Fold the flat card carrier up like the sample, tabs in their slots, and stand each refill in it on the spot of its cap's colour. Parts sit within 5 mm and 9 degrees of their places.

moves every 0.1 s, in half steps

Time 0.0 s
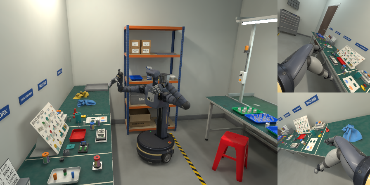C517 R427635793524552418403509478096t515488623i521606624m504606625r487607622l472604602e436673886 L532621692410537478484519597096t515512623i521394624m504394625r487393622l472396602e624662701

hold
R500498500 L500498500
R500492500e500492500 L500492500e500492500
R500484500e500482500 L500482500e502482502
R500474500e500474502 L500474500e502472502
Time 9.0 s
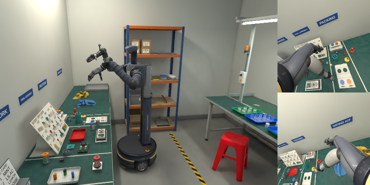C517 R357561808493552415401509514096t515488623i521606624m504606625r487607622l472604602e399600892 L398594675487597520594506533096t515512623i521394624m504394625r487393622l472396602e489597653

L472580506482558477500e466518506
L475580508484560479500e468516506
L477582508489560483500e465518509
L477582508491560487500e469518508
L479582510491562489500
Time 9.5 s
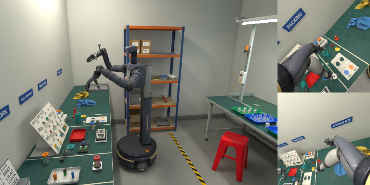C517 R357561808493552415401509514096t515488623i521606624m504606625r487607622l472604602e399599893 L392617677512599508597490476096t515512623i521394624m504394625r487393622l472396602e479602655

L481578511493560492500
L483578511496558496500e471522512
L485576511498556500500e473520512
L485572513500554502500e473518512
L487572515502552504500e473516512
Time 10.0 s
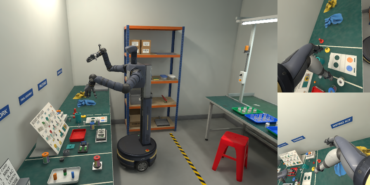C517 R357561808493552415401509514096t515488623i521606624m504606625r487607622l472604602e399600892 L388636680516599498574487434096t515512623i521394624m504394625r487393622l472396602e471608659

L487568515502548506500e477520514
L489562515502544506500e477522516
L491558515505540508500e479518514
L493554513505536508500e483514511
L493548513505532508500e485514511
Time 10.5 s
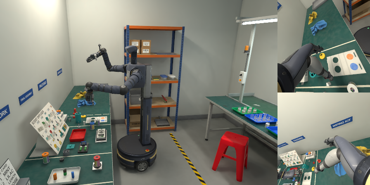C517 R357561809493552415401509514096t515488623i521606624m504606625r487607622l472604602e399600893 L384655684508600497539494408096t515512623i521394624m504394625r487393622l472396602e465613662

L493542513505530510500e485512511
L495538510503526508500e489512511
L497532510502520506500e491510509
L499526508504516506500e492508507
L498518504502512506500e496506504
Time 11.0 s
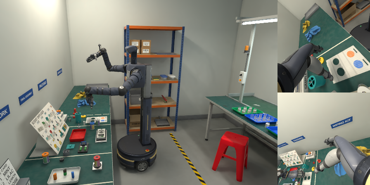C517 R357561809493552415401510513096t515488623i521606624m504606625r487607622l472604602e399599893 L383664687501600499519499402096t515512623i521394624m504394625r487393622l472396602e461616665

L500514504502508504500e496504502
L500508504
L500502502500502500500
hold
hold
hold
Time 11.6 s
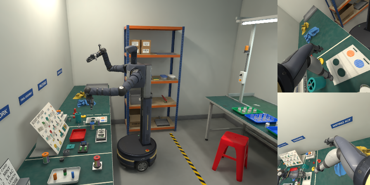C517 R357561809493552415401509513096t515488623i521606624m504606625r487607622l472604602e399600893 L383665687500600500516500401096t515512623i521394624m504394625r487393622l472396602e461617666

Rt518509502i501507497m500503500r500501500
Rt548539497i502520490m500516497r499508497l499502499
Rt559569479i504529482m500529491r498521491l496506496
Rt537588459i505531476m500537482r497526486l492512490
Rt499579455m501529481r496526482l491514487
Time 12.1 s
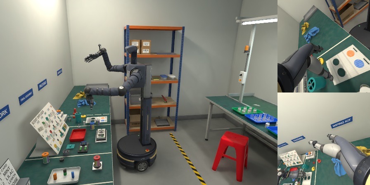C517 R357561808493552415401510513058t579567597i526637604m504642613r485630611l467612597e399600893 L383665687500600500516500401096t515512623i521394624m504394625r487393622l472396602e461617665

Rt482550470m501515489r497516486l492513486
Rt482523486m500507493r498510491l495509490
Rt489509495i500503496r499505495
Rt493504499
Li499500500m500507500r500502500
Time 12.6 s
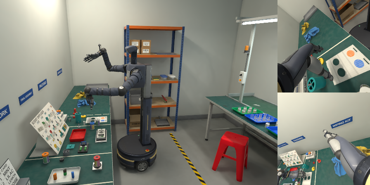C517 R357561808493552415401509513029t558603574i526641600m504653603r482645598l461621588e399600893 L383665687500600500516500401096t515512623i521394624m504394625r487393622l472396602e461617665

Li497500500m500533494r500520501l501508504
Rt501499500 Li495500500m501555473r501551487l503537506
Rt501500500 Li495500500m502551457r502562458l507561486
Rt500500499 Lm502528461r502542447l506553460
Rt499500500 Lr502516462l505527456
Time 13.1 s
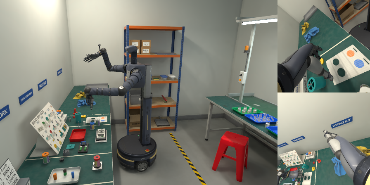C517 R357561808493552415401509513028t556604574i526641600m504653602r482645598l461621588e399600893 L383665687500600500516500401072t515512623i515395624m506456582r489460576l479461579e461617665

Lm500503492r501502486l501504474
Lm500500494r500500498l500500491
Lr500500498
Ll500500498
Lr500500498l500500498
Lr500500498
Rl500502497 Ll500500498
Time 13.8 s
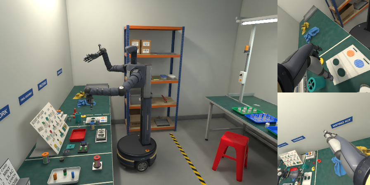C517 R357561808493552415401509513029t555604574i526641600m504653602r482645598l461621588e399600893 L383665687500600500516500401072t515512623i515395624m506456574r490461567l479461561e461617665

Lr500499499
hold
Rl499502497
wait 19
R507520483504494504500 L497514516t500498501i500506502
R516540467511488507500 L493530537t500490501i500516500
R523560452515484511500 L490544553t500488501i500516498
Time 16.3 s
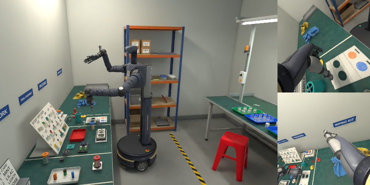C517 R360567804496556417400505508029t555604574i526641600m504653602r482645598l460621588e399601892 L382669693500600500516500401062t515508624i515407625m506456574r490460566l478461560e460619667

R526572444519482515500 L490554557t500487501i500511495
R528580442519478515500 L492568549i501511484
R530580446519478513500 L496576532i501511485
R530582448521478512500 L499568516t500499497i501510489
R530582448521476514500 L498552506t500495493i501509497
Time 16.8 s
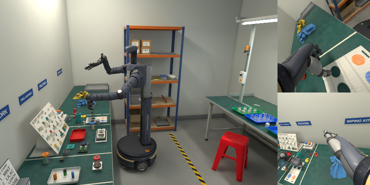C517 R368590789504571430401492487029t555604574i526641600m504653602r482645598l460621587e398610889 L380688702500600500516500401041t515496624i516425608m506456574r490460566l478461560e458627672

R530584448521476512500 L500530500t500490486i500505500
R530584450521476512500 Lt500489484i500504500
R531584452521476512500 Lt500490488i500502500
R531584452521476512500l500502497 Lt501491494
R533584451519476513500 Lt500497500i500502499
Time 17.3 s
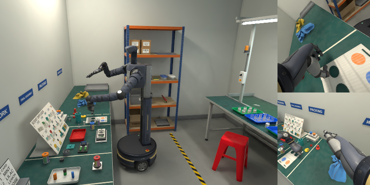C517 R376614775509584447409486462029t555604574i526641600m504653602r482645598l461621587e396618881 L380690702500600500516500401022t516480607i517430608m506456574r490460566l478461560e457629673

R533584451519476513500 Lt500496499i501507497m500500498r500500498l500499498
R533584451521474512500 Lt501498500i500500499m500501500r500500499l501500500
R534584449521474512500 Lt501497499i500498501m500500501
R536582449519476513500e493524456 Lr500500501l500500501
R536582449519476513500
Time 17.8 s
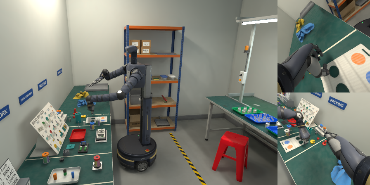C517 R386638762509594467423485438029t555604574i526641600m504653602r482645598l461621588e395626870 L380690702500600500516500401018t517476607i517431608m506456575r490460566l479461560e457629673

R536582449519476513500
R538582449519474513500
R538582449517474513500
R538580449517476515500
R540580449517476515500
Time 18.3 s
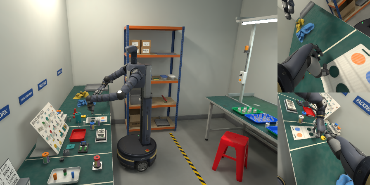C517 R396661748502599486442490419029t555604574i526642600m504653602r482645598l461621588e395634855 L380690702500600500516500401018t517476606i517430608m506456575r490460566l478461560e457629673

R542582451517476515500e504518440
R543584453517476515500
R541582453515476515500
R541584455515476515500
R539584457515476517500i500501499
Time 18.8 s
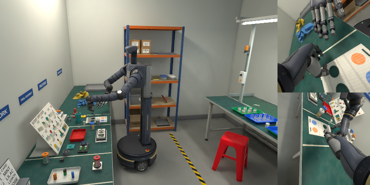C517 R407685736489599501463497407029t555604574i526642600m504653602r482645598l461621587e398640838 L380690702500600500516500401018t517476606i517430608m506456575r490460566l478461560e457629673

R532574466511480515500
R522556474507486512500e513510465
R511530487504492506500i500501498 L500500500
hold
R500500502
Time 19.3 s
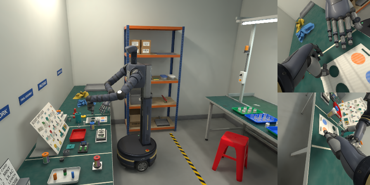C517 R411695731482598506472500404028t555604574i526641600m504653602r482645598l461621587e401643829 L380690702500600500516500401018t517476606i517430608m506456575r490460566l478461560e457629673

Ri500500499
R500502500 L500502500
R500514496i500501499 L500514498
R500530494500498500500i501504495 L502528494e498504504
R500542494 L501542490500498500500e497508508
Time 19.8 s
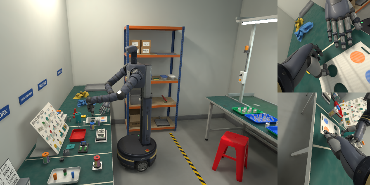C517 R410700730482598506473500404028t555604574i526640601m504653602r482645598l461622587e402644829 L380694701500600500516500401018t517476606i517430608m506456575r490460566l478461560e457630674

R500550494 L499546490
R500548494 L502540496
R500548500i501502497 L500526498
R498552504 L500520498
R498552504m503497504 L498516496
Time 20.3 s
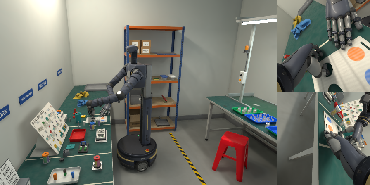C517 R411708729480598498474493404034t555604574i522648592m501658596r482645598l461622587e406648830 L381702701500600500517500401018t517476606i517431608m506456575r490460566l478461560e456633677

R496544502i504495505m504496505
Ri505495505m505493509
Ri505494506m506492510l499502497
Ri506493507m506491511 Li499500501
Rm507490512 Lt501496500i500503501
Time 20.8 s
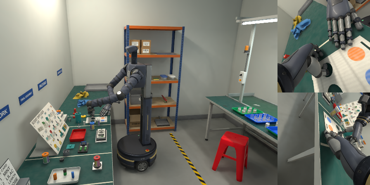C517 R411709729480598495474490404036t555604574i523649589m501659594r482645597l460622587e407650832 L381702701500600500517500401017t517476606i517431607m506456575r490460566l478461560e456633677

Ri507492508m508489513 L497508492t501495500i500504501
Ri507491510m508488515 Li500504501
Ri507488512m508487516 Li500505501
Ri508490512m508486516 Lt499503500
Ri508490512m507485517 Li500505501
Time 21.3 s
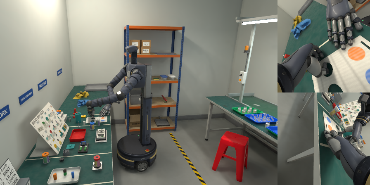C517 R410709729479598495473489404034t555604574i525647590m504659595r482645597l460622587e407650831 L381702701500600500517500401012t517473606i518437608m506456575r490460566l478461560e456633677

Ri508490512m507484517 Li501505500
Ri508489512m507483517 Lt500501500
Ri508488513m506482518 Li500505500
Ri507486514m506483517
Ri507486514 Li500504501
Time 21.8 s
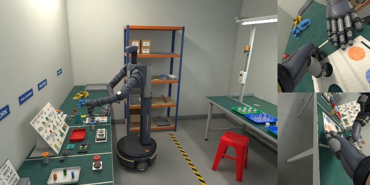C517 R410708728480598494473489404033t555604574i526646593m505657598r482645597l460622587e407650831 L381702701500600500517500401011t517475606i518443608m506456575r490460566l478461560e456633677

Ri507486515m506483517 Li500504501
Ri508488513 Li500504501
Ri508487514m505483517 Li501505500
Rm505482518 Lt500498499i500502499
Ri508488513 Lt501495499i501503498m500500498r500500498l501500498
Ri508486514m505481519 Li501504498m500500497r500500497l501500497
Rm505479519 Lt500495498i501506497m500500497
Ri508485514m505479519 Lt500495498i501508497m500500497r500500497l500500497
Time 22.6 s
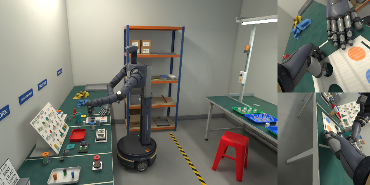C517 R410708728480598494473488404032t555604574i527645594m505656599r482645597l460622587e407650831 L380702701500600500517500401007t518472607i519444608m506456572r490460563l479461557e455633677

Rm504479519 Li501509496m500500497r500500497
Ri508485514m504479519 Lt500495497m500500497l500500498
Rm504479519 Lt500494496i502510495m500500497r500499498l500499498
hold
Ri508485514m504478519 L500510494500500500500t500493495i502511493m500500497r500499498l500499498
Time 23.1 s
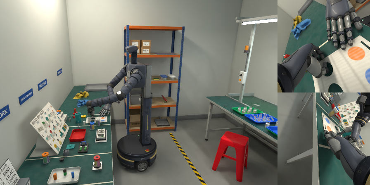C517 R410708728479598494473488405031t555604574i527644596m505654601r482645597l460622587e407650831 L381702701500600500517500401006t518470608i519443609m506456567r490459560l478460554e456633677

L500504496501500508500
L502496496501500518500t500493495i503513493m500500497r500499498l500499498
Ri508485514 L502488496504500526500
L504480496504502532500
L508476497504502534500t500493494i503514491m500499499r499499498l500499499
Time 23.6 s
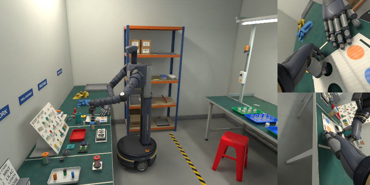C517 R410707728479598493473488404030t555604574i527644597m505654602r482645597l460622586e407650832 L381699700481598501516504401006t517470608i518442610m506456564r490458558l478459552e466634672

Ri508486513m504478519 L510476499505502536500
L512478499505504536500
Ri508486512l500501498 L516478501505504536500e563498479
L518478501503504536500
Rm503478518 L518480501503504536500
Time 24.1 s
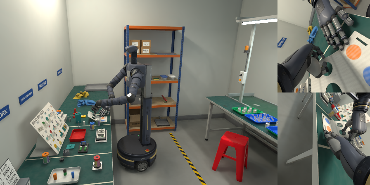C517 R410707728479598493473488404030t555604574i527643597m505654602r482645597l460621587e407650832 L383692701449586504510511401006t518469607i519442610m506455563r490457556l478458551e483634666

Ri508485513 L520484503499504536500
L522486502497502536500
L524488504497502534500
Ri508486512 L526492504495500534500
L522494502496500530500
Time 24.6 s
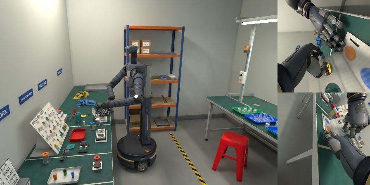C517 R410707728479598493473488404029t555604574i527643597m504653602r482645597l461621588e407650832 L389686702423563502505510401006t518469607i519442610m506455563r490457556l478458551e500636666

L516498501498502522500
L508500499499500512500
Rm503479518
hold
Rm503480518
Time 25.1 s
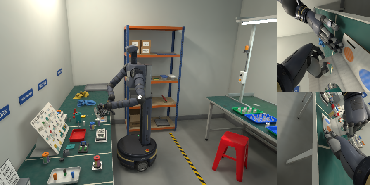C517 R410707728479598493473488404029t555604574i527643597m504653602r482645597l461621588e407650831 L391685702416554501504509400006t518469607i519442610m506455563r490457556l478458551e506638668

Lt500496498i502512492
Lt500498499i501504498
Rm503480517 Lt500501500i500499500
Ri508486513 Lt499502500i499497500
Lt500504501i499496500
Lt499508499i498487499m500501505r500501502l501502503
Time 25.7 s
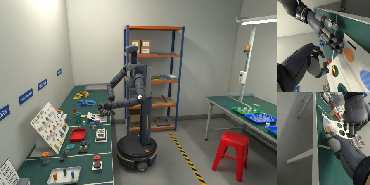C517 R410707728479598493473488404030t555604574i527644597m504654602r482645597l461621587e407650831 L391685703416554501504509400010t518472608i519439610m506455563r490457556l478458551e506638667

Ri508486513 Lt499506499i498490498m500502507r500502506l500501503
Lt499502499m500502508r500500505l500501504
Lt500499499m500500506r500501503l500501502
Ri508486512 Li500500499r500500502l501502504
Ri508487512 L500502496i500501499m500499502r500500502
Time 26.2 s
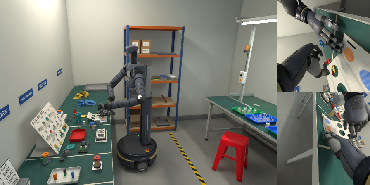C517 R410707728479598493473488404030t555604574i527644597m504653602r482645597l460621587e407650831 L391685703416555501504509400018t517476606i517430608m506457573r490459562l478461557e505638667

Ri508486512 L510496497r500500502l501501503
L520486497m500500501r500500502
L524470496r500500502l500500502e523464480
L522462496r500500502e518456477
L512476495e511474487
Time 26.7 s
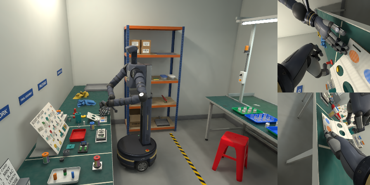C517 R410707728479598493473488404030t555604574i527643597m504653602r482645597l460622587e407650831 L397678703416555501504509400017t517475606i517430608m506456574r490459566l478461560e510631664

Lr500501501
L496502496500502500500
L496504496
hold
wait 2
L496504494
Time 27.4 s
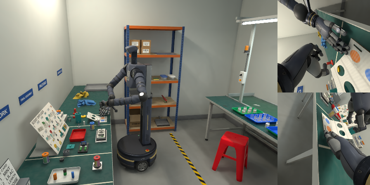C517 R410707728479598493473488404030t555604574i527643597m504653602r482645597l460622587e407650831 L397677703416555502503508400017t517475606i517430608m506456574r490460566l478461560e511630663

L495506490
L495506490
hold
Rl500502497
hold
Rm504480517
Lt500501503i500498504m500500502
Lt501508511i500489513m499498516
Rm503480516 Lt502521517i502476517m498482538
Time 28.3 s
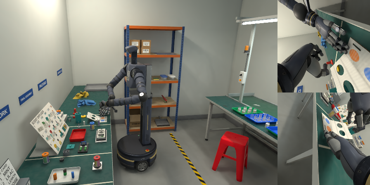C517 R410707728479598493473488404030t555604574i527643597m504653602r482645597l461622587e407650831 L397678702416555502503508400021t517477610i517427614m506457579r490460566l478461560e510631664

Lt499530514i506469511m499451546
Lt500528506i505477503m501442532
Rm503479518 Lt498516500i505489499m502460512
Lt498507499m502479501
hold
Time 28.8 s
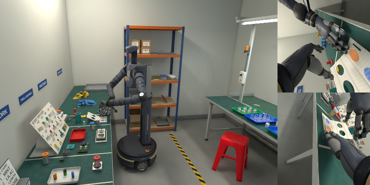C517 R410707728480598493473488404030t555604574i527644596m504653601r482645597l461622587e407650831 L397678702416555502503508400096t517511623i523395624m506398625r490460566l478461560e510631664

Ri509486513
Lt499497501i500502501m500501500
L494502494504494496500t499489501i500514501m500511500
Rm503478519 L489498491507486491500t500486501i500515501m500512500
L485492489511480489500t500488500i500512500m500511500
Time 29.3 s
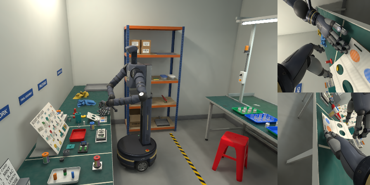C517 R410707728479598493473488404030t555604574i527644596m504653601r482645597l461622587e407650831 L396677701418557499509511401082t515502625i524407626m507403625r490460566l478461560e510630663

L483492489513476485500t500490500i500510500m500512500
Rm503479519 L481490487515472483500t500487500i500512500m500512500
L481490485515470483500t500486500i500511500m500512500
L481490485513472483500t500488500i500511500m500512500
Rm504479518 L483490485513476483500t500491500i500505500m500511500
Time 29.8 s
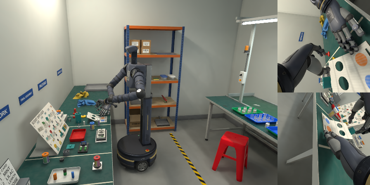C517 R410707728479598493473488404030t555604574i527644597m504654602r482645597l461622587e407650831 L392674698429569486536518408047t515483625i524423626m507421626r490460566l478461560e504620658

Rm504480518 L483490487515476485500t500498500i500506500m500505500
Ri508486513 L483492487515474485500t500498500m500504500
Rm503480517 L481492485515472483500m500502499l501500499
Rm503479518 L479490484515470481500t501492499i500504499m500505499r500500498l501499498
Ri508486512 L479490484515470483500t500498500i500500499m500501500r500500499l501500500
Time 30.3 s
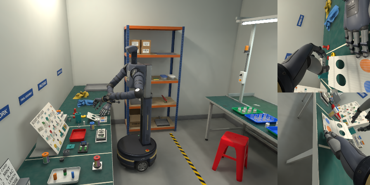C517 R410707728479598493473488404030t555604574i527644597m504654602r482645597l461622586e407650831 L388671695445581480560522423034t515478624i524430625m507429625r490460566l479461559e500621658

Ri508486513 L479492484515470483500i500499500r500500501
Ri508486512m503479517 L479494482515470483500r500500501l500500501
Ri508486513 L479498482515470483500
L479502484515470483500
Rl499501499 L479506484515470483500
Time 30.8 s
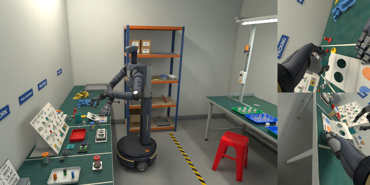C517 R410707728479598493473488404030t555604574i527644597m504653602r482645597l461622586e407650831 L384669692465591479582520447034t515477625i524428625m507429625r490460566l479461560e495627661

Ri508486512m503479518l499501498 L481508483515472483500
Ri508487512 L481510483515472483500
L479510484513472483500
Ri508486512 L479510482513472483500
L479512482515470483500
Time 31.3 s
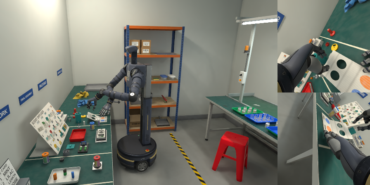C517 R410707728479598493473488404030t555604574i527644596m504653601r482645597l460621587e407650831 L380671688485598485596510473034t515478625i524428625m507429625r490460566l479461560e486632664

L479512482515470483500
L481512483513472483500
L481510481513472483500
L479510482515472483500
L479512482515472483500
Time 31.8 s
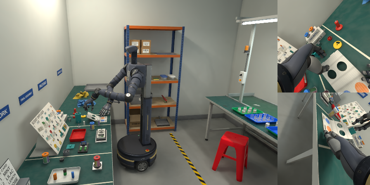C517 R410707728479598493473488404030t555604574i527643596m504653602r482645597l460621587e407650831 L376673685504600498600496501034t515478625i524428625m507429625r490460566l479461560e475634668

Ri508486513 L481520483513474483500
Rm503479519 L485538485509482481500
L489552489506490477500
L496552494506494475500
L504540498504498476500
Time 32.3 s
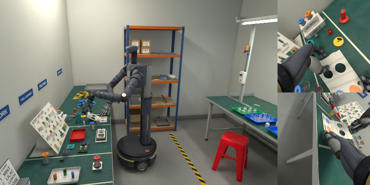C517 R410707728479598493473488404030t555604574i527644597m504654602r482645597l460621587e407650831 L374683683524597508596475516034t515478625i524428625m507429625r490460566l479461560e465636674

Rm503480518 L510520497504500478500
L510506497503502482500
Rm503479518 L504502496501500490500
Ri508485513
hold
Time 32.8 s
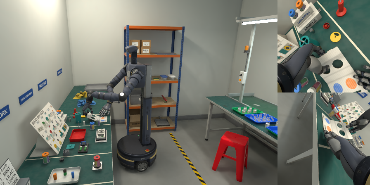C517 R410707728479598493473488404030t555604574i527643597m504653602r482645597l460621587e407650831 L377684684536593510591463515034t515478625i524428625m507429625r490460566l479461560e461635675

Rm503480517
Rm503480517 L496504496t500494500i500505500m500505500
L492506495502500498500
L490506495502500496500t500494500i500505500m500505500
L488506495502502494500t500495500i500506500m500505500
L487506493t500495500i500505500m500505500
